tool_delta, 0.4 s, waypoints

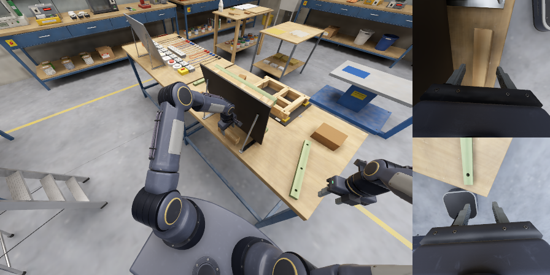R 481 581 148, 0 100 0, 90 0 -44, 51. L 140 688 588, 19 97 16, -75 25 -61, 72. Base. Head 26 53. Camera 773, 0 80 61, 100 0 0

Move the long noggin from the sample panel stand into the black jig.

R500500500 L500499543500500500500 B500500500 E500501
